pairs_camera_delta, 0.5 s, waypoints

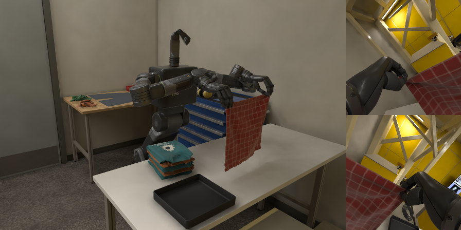R 262 -44 1210, 39 92 -11, 50 -31 -81, 0, tips 15 46 121, 21 55 125, 4 54 124, -13 50 122, -28 52 109. L 501 -110 1371, 41 90 -16, -58 39 71, 0, tips 16 -46 121, 21 -54 124, 4 -55 124, -12 -51 121, -28 -53 109. Base. Camera 1482, 2 -96 -29

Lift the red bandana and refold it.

R: position x=+7 y=-8 z=-2 rotation rx=-5.2 ry=+1.9 rz=+3.1 grip=+1 thumb thumb_x=+1 thumb_y=+8 thumb_z=-3 index index_x=+0 index_y=-8 index_z=-3 middle middle_x=+0 middle_y=-2 middle_z=-1 ring ring_x=+0 ring_y=+0 ring_z=+0 | L: position x=+6 y=+11 z=+6 rotation rx=+0.6 ry=-1.2 rz=+0.3 thumb thumb_x=+2 thumb_y=-8 thumb_z=-4 index index_x=-1 index_y=+8 index_z=-3 middle middle_x=+0 middle_y=+3 middle_z=-2 ring ring_x=+0 ring_y=+0 ring_z=+0 little little_x=+0 little_y=+0 little_z=+0 | base forward=+0 left=+0 turn_left=+0.0
